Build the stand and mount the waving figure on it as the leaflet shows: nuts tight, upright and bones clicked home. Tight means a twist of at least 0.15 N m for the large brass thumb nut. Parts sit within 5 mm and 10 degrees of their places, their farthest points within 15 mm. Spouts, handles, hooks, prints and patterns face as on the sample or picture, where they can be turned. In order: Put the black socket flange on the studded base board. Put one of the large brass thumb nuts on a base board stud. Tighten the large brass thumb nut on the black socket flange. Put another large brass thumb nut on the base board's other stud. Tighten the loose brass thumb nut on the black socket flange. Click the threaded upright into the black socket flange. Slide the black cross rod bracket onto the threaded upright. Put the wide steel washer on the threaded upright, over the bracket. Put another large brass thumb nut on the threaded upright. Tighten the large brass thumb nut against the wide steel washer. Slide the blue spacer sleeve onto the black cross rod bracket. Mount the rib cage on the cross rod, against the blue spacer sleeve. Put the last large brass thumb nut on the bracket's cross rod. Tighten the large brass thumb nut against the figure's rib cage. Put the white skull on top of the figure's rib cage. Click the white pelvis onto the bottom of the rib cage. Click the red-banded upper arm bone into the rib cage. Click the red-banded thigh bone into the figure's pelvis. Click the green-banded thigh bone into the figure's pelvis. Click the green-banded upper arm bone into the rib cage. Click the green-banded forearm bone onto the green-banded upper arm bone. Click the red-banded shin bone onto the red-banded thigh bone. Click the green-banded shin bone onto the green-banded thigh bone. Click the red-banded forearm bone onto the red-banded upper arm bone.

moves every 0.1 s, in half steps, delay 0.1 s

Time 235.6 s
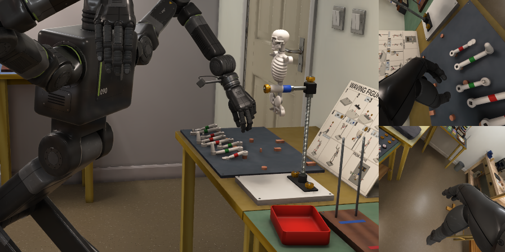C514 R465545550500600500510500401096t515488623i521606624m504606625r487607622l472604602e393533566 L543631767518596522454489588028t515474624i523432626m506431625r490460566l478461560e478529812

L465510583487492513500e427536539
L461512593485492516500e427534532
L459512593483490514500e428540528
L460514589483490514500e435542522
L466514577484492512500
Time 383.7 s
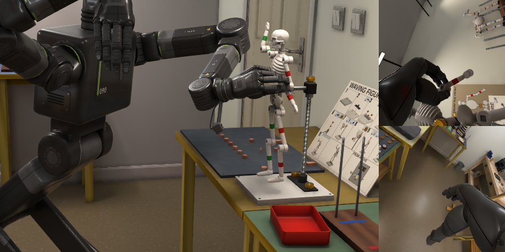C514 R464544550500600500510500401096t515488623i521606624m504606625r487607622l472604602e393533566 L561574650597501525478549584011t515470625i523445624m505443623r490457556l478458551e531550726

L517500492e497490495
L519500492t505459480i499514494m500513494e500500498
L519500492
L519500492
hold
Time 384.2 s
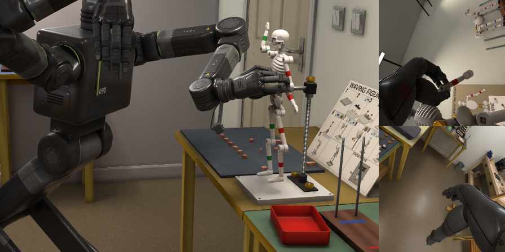C514 R464544550501600500510500401096t515488623i521606624m504606625r487607622l472604602e393533566 L561574650597501525478549584011t515472625i524447623m504445622r490457556l478458551e531549725

hold
hold
L517502494
L519500494
Li497510495m501510495
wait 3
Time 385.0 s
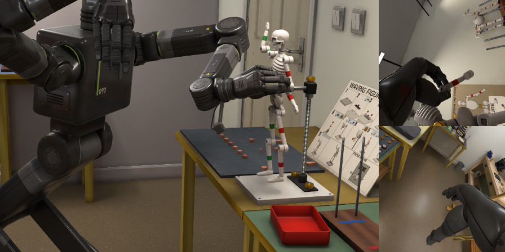C514 R464544550501600500510500401096t515488623i521606624m504606625r487607622l472604602e394533566 L562573649597501525477549584011t516473625i523448623m506446622r490457556l478458551e531549725

L519502494
hold
hold
hold
hold
L519500494
hold
hold
L519500492
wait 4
L519500492
hold
hold
L521500491
hold
hold
hold
L506500507
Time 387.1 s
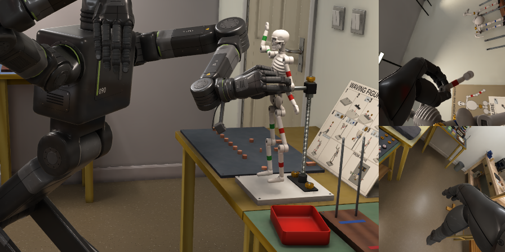C514 R464544550501600500510500401096t515488623i521606624m504606625r487607622l472604602e394533566 L562573649597501525477549584011t516474625i523450622m506447622r490457556l478458551e531549725

L494502518t503464487i498506497m499506497
L495500515t500489498i499503499m499504498
Lt499504501i500503499m500503499
Lt499505500i500503498m500503498
Lt500505500i500502499m500501499
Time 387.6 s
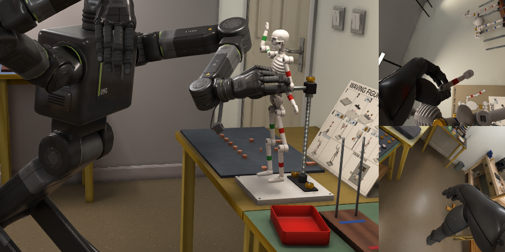C514 R465545549500600500510500400096t515488623i521606624m504606625r487607622l472604602e393533566 L561574650597501524479549585014t517474626i524445624m506443623r490457556l478458551e531549727

Lt500504500i499500499m500500499
Lt500504500i500496500m501496500r500501501l500501501
Lt499499499i500493501m501493501r500501502l501502503
Lt499496499i500491502m500492502r500502506l501502505
Li500492502r500501504
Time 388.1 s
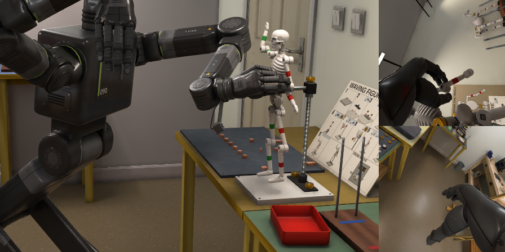C514 R465545550500600500510500401096t515488623i521606624m504606625r487607622l472604602e394533566 L561574651597501524478549585024t516477625i524439624m507437624r490458558l478460553e531549728

L496498501t499499500i500494501m500496501r500503504
L483498498i500497500r500502503l500500502
L468498493r500501503e495496479
L458498487l500500502
L459496480r500499502e496512470
